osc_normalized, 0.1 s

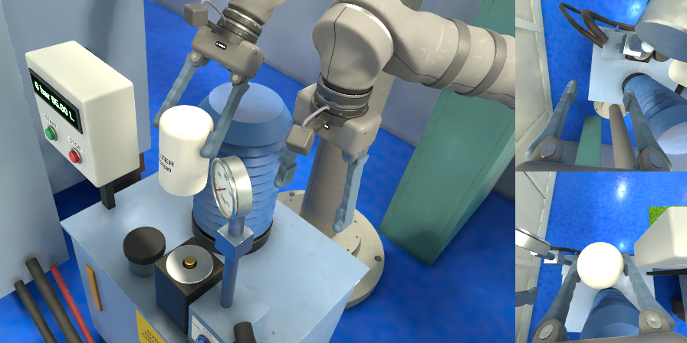R 651 121 380, 58 11 -80, 26 -96 6, 78. L 566 316 358, 0 0 -100, 8 -100 0, 95. Camera 954 569 791, -54 -52 -66, -76 64 12

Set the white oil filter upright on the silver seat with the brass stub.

[0.035, 0.076, -0.104, 0.014, 0.001, -0.040, -0.11, 0.000, 0.000, 0.000, 0.000, 0.000, 0.000, -0.53]
